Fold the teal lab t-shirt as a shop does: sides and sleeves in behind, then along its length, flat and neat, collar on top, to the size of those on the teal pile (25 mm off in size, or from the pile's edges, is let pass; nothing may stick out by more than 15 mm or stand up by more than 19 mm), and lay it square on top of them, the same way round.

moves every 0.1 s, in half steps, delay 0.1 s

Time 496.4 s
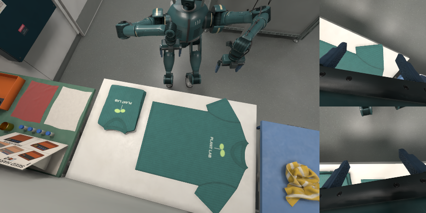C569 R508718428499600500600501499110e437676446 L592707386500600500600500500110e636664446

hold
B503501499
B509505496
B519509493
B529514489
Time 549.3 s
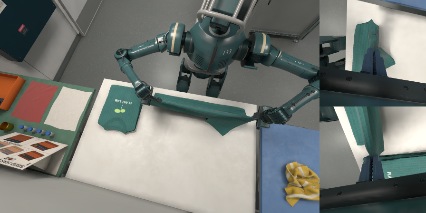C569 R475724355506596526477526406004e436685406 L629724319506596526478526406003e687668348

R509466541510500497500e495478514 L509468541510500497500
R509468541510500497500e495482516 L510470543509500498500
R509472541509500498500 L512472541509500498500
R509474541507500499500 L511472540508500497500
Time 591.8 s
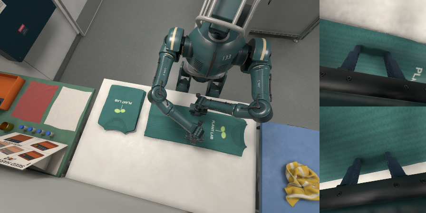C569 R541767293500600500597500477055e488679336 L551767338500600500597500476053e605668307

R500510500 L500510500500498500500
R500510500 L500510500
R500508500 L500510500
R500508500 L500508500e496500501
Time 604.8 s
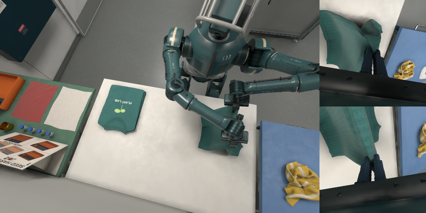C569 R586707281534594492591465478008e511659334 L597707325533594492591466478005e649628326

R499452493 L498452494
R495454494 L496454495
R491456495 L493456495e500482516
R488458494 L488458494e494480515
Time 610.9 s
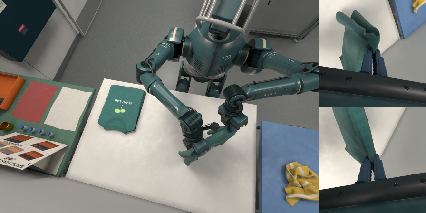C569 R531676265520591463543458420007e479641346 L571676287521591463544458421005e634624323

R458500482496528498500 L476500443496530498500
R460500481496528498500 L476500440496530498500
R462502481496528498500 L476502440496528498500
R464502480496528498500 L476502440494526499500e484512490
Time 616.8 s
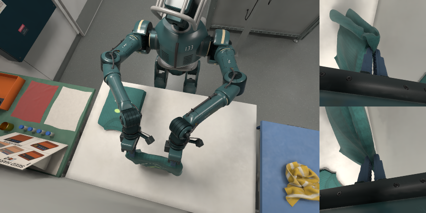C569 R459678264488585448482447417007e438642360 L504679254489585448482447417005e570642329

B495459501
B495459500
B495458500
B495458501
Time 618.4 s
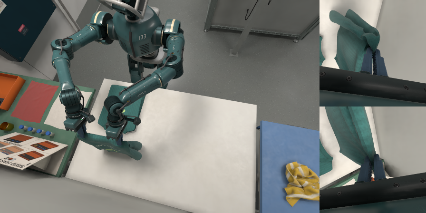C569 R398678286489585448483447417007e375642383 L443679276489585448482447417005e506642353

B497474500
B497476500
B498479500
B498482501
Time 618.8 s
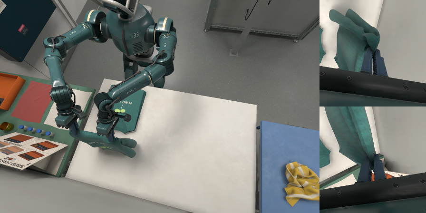C569 R388678289489585448483447417007e365642386 L433679280489585448482447417005e497642357

B498484501
B498486500
B499488500
B499492500
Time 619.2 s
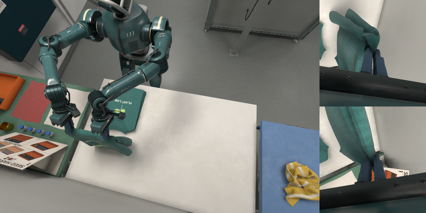C569 R383678291489585448483447417007e359642388 L428679282489585448482447417005e491642359

B499495500
B499497500
hold
hold
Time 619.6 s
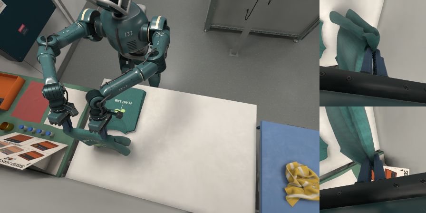C569 R382678292489585448483447417007e358642389 L427679282489585448482447417005e490642359

hold
hold
hold
hold
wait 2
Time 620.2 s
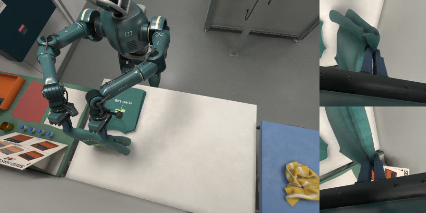C569 R382678292489585448483447417007e358642389 L427679282489585448482447417005e490642359

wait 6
R498502504 L498502504
R499506508497500500500 L498506507497500500500
R496508511494502499500 L497508510493500501500
R494508512493502501500 L497508512494502502500
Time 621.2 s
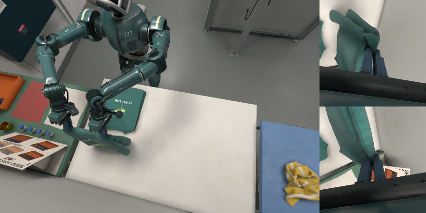C569 R382679293489584447483446418007e356641389 L426680283489584447483446418005e490642359

R495508514494502502500 L497508515494502502500
R497510515494500502500 L495508516494502502500
R495510514494500502500 L497510515493500501500
R495510514494502499500 L497510515493500501500
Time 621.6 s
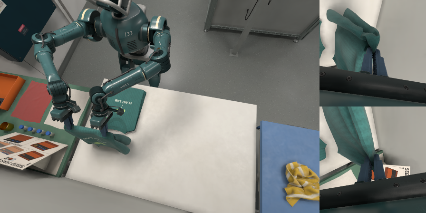C569 R381681296487581443484442421007e351641392 L426682286487581443483442421005e495641359

R497510515494502499500 L495510514493502501500
R497510515494500499500 L495508514496502501500
R497508512496500501500 L497508512496502501500
R496506508496502501500 L497506510496500501500
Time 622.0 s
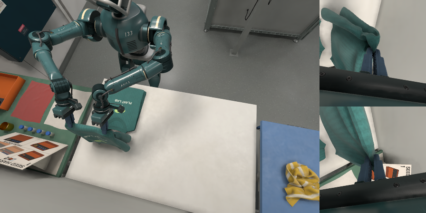C569 R380684299487579440483438423007e347640395 L425684289487579440483438423005e498641359

R499502506
hold
hold
hold
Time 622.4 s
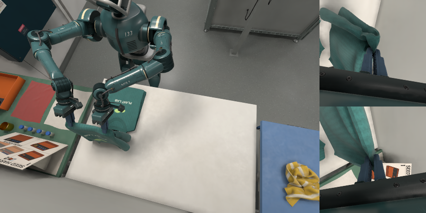C569 R380684300486578439483437424007e345640396 L425684290486578439483437424005e498641360

hold
R500500497 L499500498 B499500500
R499500493 L498500494 B497500500
R499500488 L499500488 B495500500
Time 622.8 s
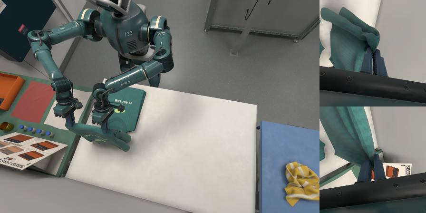C569 R380684300486578439483437424007e346640396 L424684290486578439483437424005e498641360

R499498486 L499498486 B493499500
R498498481 L498498481 B490499500
R496498478 L497498477 B488498500
R496498475 L496498475 B487498500
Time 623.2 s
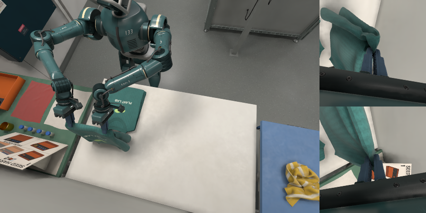C569 R379684299486578439483437424007e348641397 L424684290486578439483437424005e497642362

R498500471 L498500471 B486498500
R497500470 L497500470 B485499500
R498500468498500501500 L498498468 B484499500
R498498471 L497498470 B484498500
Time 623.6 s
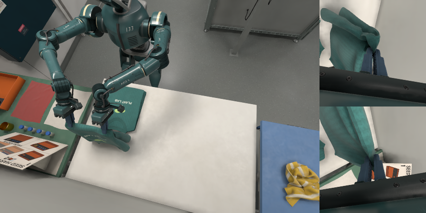C569 R379684299486578439483437424007e353643399 L424685289487578439483438424005e493644367

R497498470 L497500470 B484498500
R497500470 L497500470 B485498500
R498500471 L498498471 B486498500
R497498474 L497498474 B487499500
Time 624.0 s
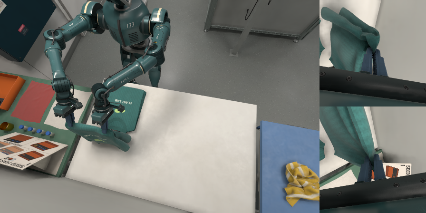C569 R380684300486578439483437424007e359646403 L424685290487578439483438424005e488647373

R496500478 L496498478 B489499500
R498500481 L498500481 B491499500
R499500486 L500500484 B493499500
R500500490 L497500490 B495499500
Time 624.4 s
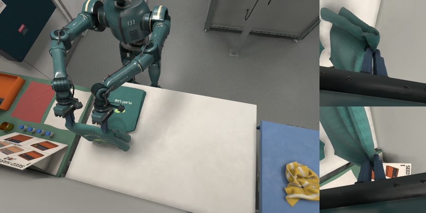C569 R379684300486578439483437424007e365649405 L425684290487578439483437424005e483650378

R498498494 B497500500
L499500498
hold
L502500499
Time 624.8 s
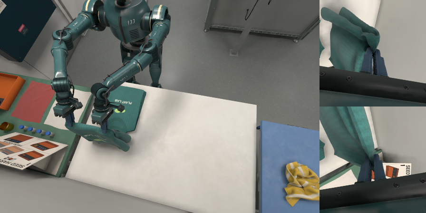C569 R380684300486578439483437424007e367650405 L425684290487578439483437424005e481651380

hold
hold
R500500500
R500500500
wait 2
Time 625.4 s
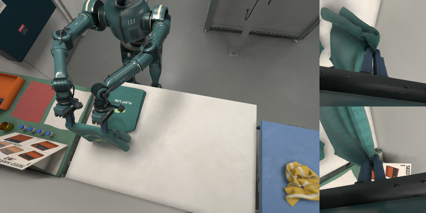C569 R380684300486578439483437424007e367650405 L425684290487578439483437424005e481651380

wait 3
R502504509 L502506509
R505510519502500499500 L505512519
R507514525 L506514523
R507516525 L507514525502500499500
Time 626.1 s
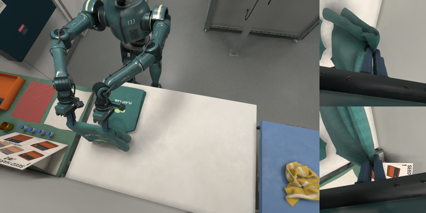C569 R380686303487578439483438424007e363649407 L425687293487578439483437424005e487650379

R504516525502500499500 L507514525
R505512526 L507512525502500499500
R507510528502500499500 L507512528503502500500
R507510528503500500500 L506512531504502499500
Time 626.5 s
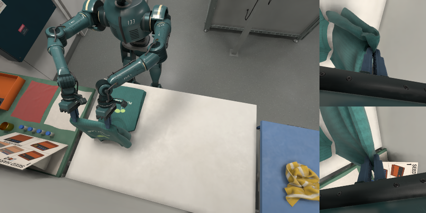C569 R382689308487579440483438423007e357647409 L427689298487579440483438423005e493649378

R506512531504502499500 L506510531
R506512531 L506510531502500499500
R506510531503500498500 L509510531502500499500
R507510532 L507512532504500499500e521488504
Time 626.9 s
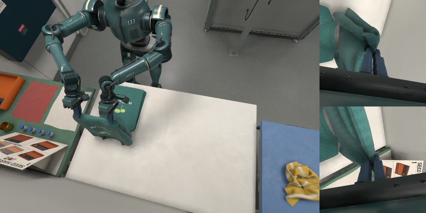C569 R383691315487580441483440422007e353646412 L428692305487580441483440422005e498648379

R509512534504500499500 L507512532504500499500
R507514535 L506512533504500499500
R509512534504500499500 L509512534
R506512533 L509512534503500498500
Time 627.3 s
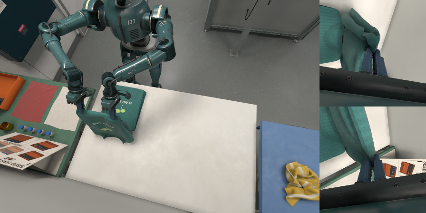C569 R384694321487581443483442421007e350645414 L429694311487581443483442420005e501646379

R509512534504500499500 L510512535503500498500
R507514535 L508514537504500499500
R508514537504502499500 L507514535
R507514535 L507514535504502499500
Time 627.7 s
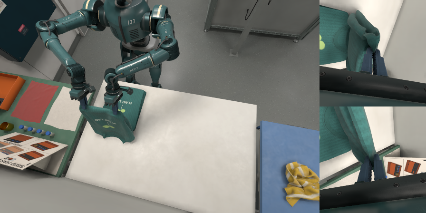C569 R386697329488583445482444419007e346644417 L431697319488583445483444419005e507646380

R507516535503500498500 L507516535
R507518535504500499500 L509518534503500498500e514494505
R507518535504500499500 L509520534503500498500e512492506
R507518532 L507518532504500499500
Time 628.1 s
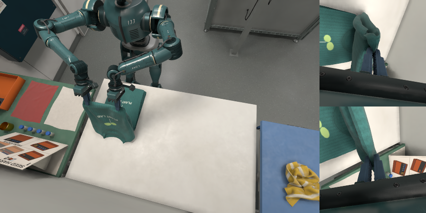C569 R388700336488584447482446418007e344644418 L433700326489584447482446418005e509646380

R506512521 L504510522
L502504509
hold
R500500500502500499500
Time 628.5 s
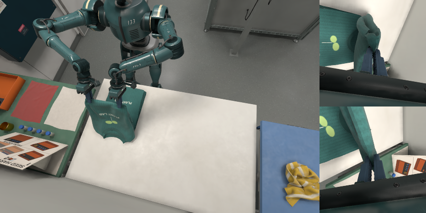C569 R389702339489584448482446418007e342644420 L434702329489585448482447417005e511645381

R500500500
hold
hold
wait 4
R503508513503502500500 L503508513502500499500
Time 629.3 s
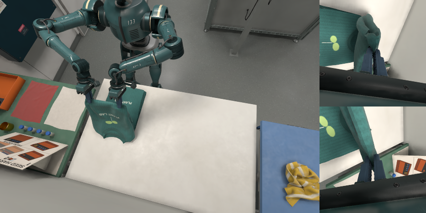C569 R389702339489585448482447417007e342644420 L434702329489585448482447417005e511645381

R505518529e495494507 L507518528
R507524535503500500500 L510524535504500499500
R509524534503500498500 L509524534
R509526534 L507526532
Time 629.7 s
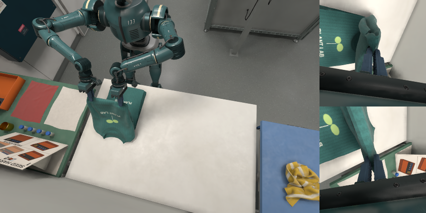C569 R390705345489586450482448416007e341644421 L435706335489586450482449416005e513646381

R506526533 L507526532503502498500
R506524533503500500500 L507524535
R509524534 L507524535
R509526534 L507526532
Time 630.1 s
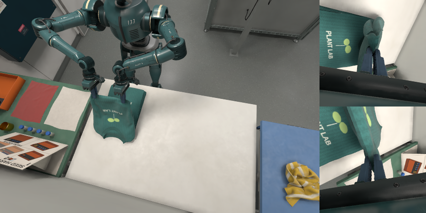C569 R391710351489586451481449416007e339645422 L436710341489587451481450416005e515647381

R506526533 L507526532
R506526533 L507526532
R507526532 L507526532
R507528532 L507526532e500502500
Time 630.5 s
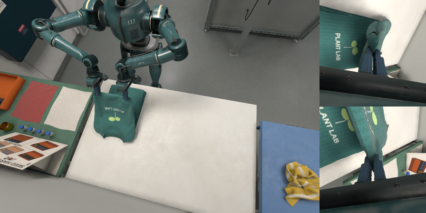C569 R393716359489586451481450416007e337646422 L438717349489587451481450416005e517649381

R507528532e500502500 L507528532
R506526531 L506528531
R506526531 L506528531
R506528531 L506526531
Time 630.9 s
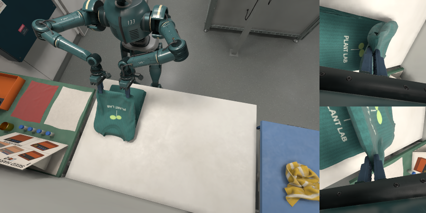C569 R394721365489586451481450416007e337647422 L439722355489587451481450416005e517650381

R506528531 L506526531500500500500
R506528531 L508528529
R506528531 L508528529
R507526528 L507526528497500500500
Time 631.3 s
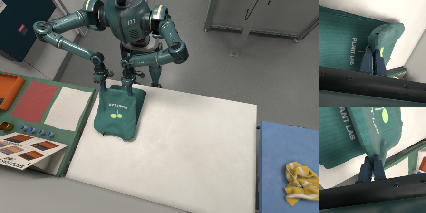C569 R396727371489586451481450416007e337650421 L441727361489587451481450416005e517653380

R507526528498500501500 L505526529
R507528528497500500500 L507528528497500500500
R505526526497500500500 L506526523
R502516516 L502516516
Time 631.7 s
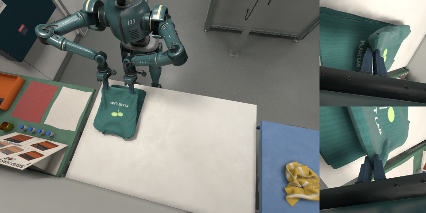C569 R397733377489586450482449416007e337653420 L442733367489586450481448416005e516656379

R501506507
hold
hold
hold
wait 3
